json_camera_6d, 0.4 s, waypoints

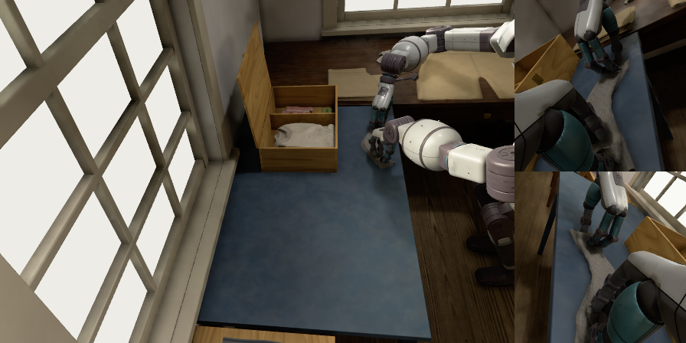R 539 -211 1814, 10 76 65, -60 56 -57, 21, tips 21 38 153, 31 77 155, 6 82 156. L 497 -64 1662, 10 71 69, 30 64 -71, 26, tips 21 -35 153, 29 -80 155, 6 -84 156. Base. Camera 1156, -11 -73 -67
{"right": {"position": [0.539, -0.211, 1.814], "rotation": [0.792, 0.332, -0.513, -0.602, 0.564, -0.565], "gripper": 0.021, "thumb": [0.021, 0.038, 0.153], "index": [0.031, 0.077, 0.155], "middle": [0.006, 0.082, 0.156]}, "left": {"position": [0.497, -0.064, 1.662], "rotation": [0.950, -0.276, 0.148, 0.297, 0.644, -0.705], "gripper": 0.026, "thumb": [0.021, -0.035, 0.153], "index": [0.029, -0.080, 0.155], "middle": [0.006, -0.084, 0.156]}, "base": [0.000, 0.000, 0.000]}

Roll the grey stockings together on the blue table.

{"right": {"position": [0.543, -0.215, 1.818], "rotation": [0.791, 0.332, -0.513, -0.603, 0.564, -0.565], "gripper": 0.051, "thumb": [0.022, 0.022, 0.154], "index": [0.029, 0.093, 0.154], "middle": [0.007, 0.093, 0.155]}, "left": {"position": [0.499, -0.060, 1.658], "rotation": [0.950, -0.277, 0.148, 0.297, 0.643, -0.706], "gripper": 0.051, "thumb": [0.021, -0.022, 0.153], "index": [0.030, -0.094, 0.154], "middle": [0.006, -0.093, 0.154]}, "base": [0.000, 0.000, 0.000]}
